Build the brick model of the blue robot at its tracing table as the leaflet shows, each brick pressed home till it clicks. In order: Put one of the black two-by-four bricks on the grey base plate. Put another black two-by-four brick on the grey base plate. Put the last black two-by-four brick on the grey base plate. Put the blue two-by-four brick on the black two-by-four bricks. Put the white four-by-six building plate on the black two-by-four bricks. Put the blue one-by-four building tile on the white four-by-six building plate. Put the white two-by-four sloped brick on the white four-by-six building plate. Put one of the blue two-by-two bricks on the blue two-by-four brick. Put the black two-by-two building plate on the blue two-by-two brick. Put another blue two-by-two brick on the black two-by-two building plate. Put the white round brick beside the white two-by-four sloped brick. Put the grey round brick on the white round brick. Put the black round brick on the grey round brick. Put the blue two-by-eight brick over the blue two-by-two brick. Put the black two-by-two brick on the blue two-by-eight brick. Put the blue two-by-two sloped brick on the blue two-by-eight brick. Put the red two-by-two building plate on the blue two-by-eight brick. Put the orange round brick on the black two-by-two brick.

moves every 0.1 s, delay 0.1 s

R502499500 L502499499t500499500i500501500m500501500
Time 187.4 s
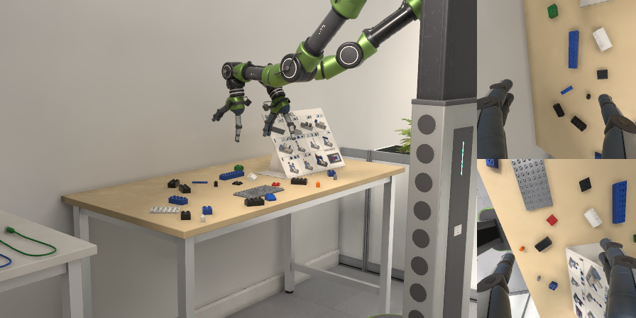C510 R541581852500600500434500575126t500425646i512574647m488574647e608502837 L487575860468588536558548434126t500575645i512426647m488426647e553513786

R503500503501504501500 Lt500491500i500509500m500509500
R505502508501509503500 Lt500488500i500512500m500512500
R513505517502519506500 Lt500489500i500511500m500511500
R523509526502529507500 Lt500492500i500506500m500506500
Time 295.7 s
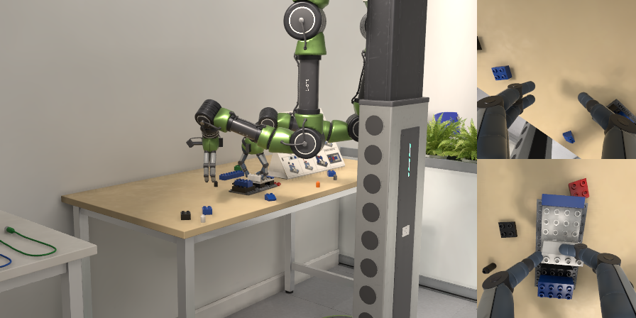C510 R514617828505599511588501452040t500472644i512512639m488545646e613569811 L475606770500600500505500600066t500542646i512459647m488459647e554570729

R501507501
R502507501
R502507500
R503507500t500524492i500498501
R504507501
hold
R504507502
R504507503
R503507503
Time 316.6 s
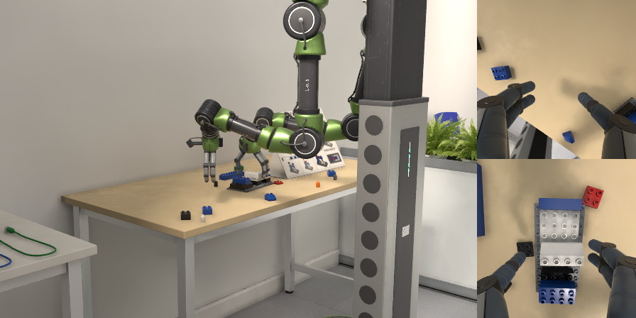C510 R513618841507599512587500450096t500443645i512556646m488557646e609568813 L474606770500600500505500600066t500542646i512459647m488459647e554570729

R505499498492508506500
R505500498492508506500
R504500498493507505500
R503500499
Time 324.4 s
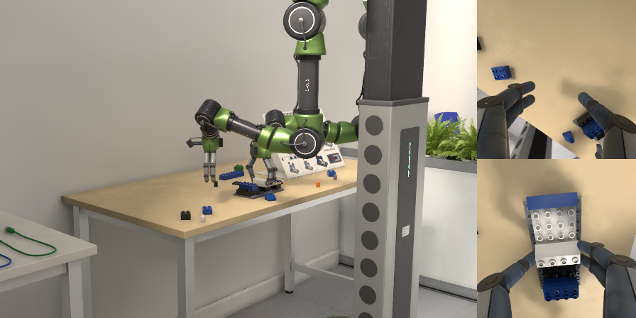C510 R520619814502600498575497434057t500464644i512538646m488538646e618570810 L474606770500600500505500600066t500542646i512459647m488459647e554570729

hold
Rt500515497i500486498m500486498 L498503488500498500500
Rt500501500i500499500m500499500 L495506475500496500500
R501499500t500499500i500501500m500501500 L493512455499494500500
R501498500t500498500i500503500m500503500 L492516440499492500500
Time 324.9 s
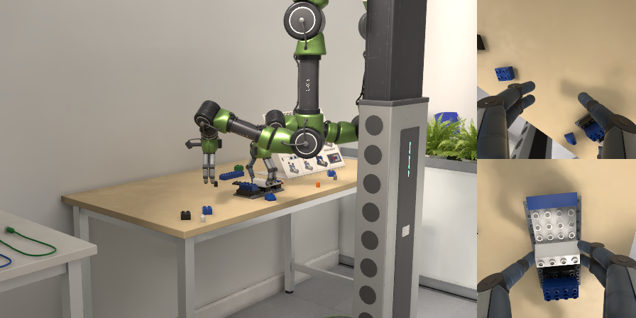C510 R520619813502600498575497434060t500463644i512539646m488539646e618570810 L473607766500600500503500600066t500542646i512459647m488459647e555570729

R501494500t500497500i500504500m500504500 L495519430499491500500
R502487501t500493500i500506500m500506500 L499519429500490500500
R504475505500502500500t500493501i500504500m500504500 L503516439500491500500
R509466512500506500500t500495501i500502500m500502500 L505512452500493500500
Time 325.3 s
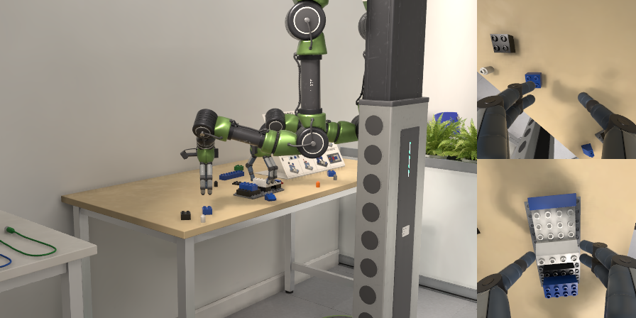C510 R521617814502600499575497434069t500458644i512544646m488544646e618570810 L471612746500600500494500600066t500542646i512459647m488459647e557570730

R521465527500515501500 L505508470
R533470544501525501500
R543479557501533500500
R548487563501537500500
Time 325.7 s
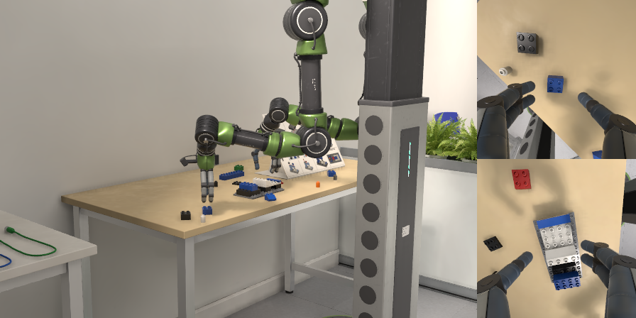C510 R528607824501600498560498420074t500454645i512545646m488545646e623570810 L472615737501600501489499599066t500542646i512459647m488459647e559569731

R550494565501540500500
R550498565501541500500
R548500563502542500500
R544501559502541499500
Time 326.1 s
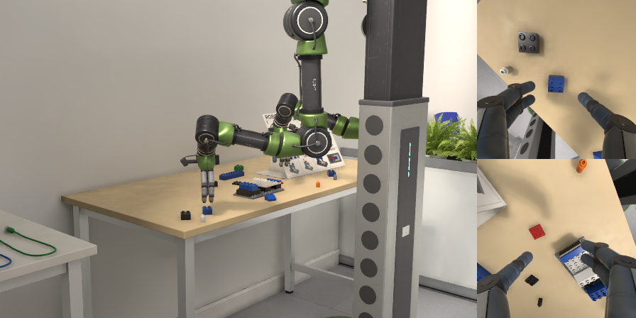C510 R543605844500600498522498402074t500454645i512545646m488545646e629570810 L472615736501600500489500599066t500542646i512459647m488459647e559569731

R537501548502535499500
R528501536501527499500
R518501522501517499500
hold
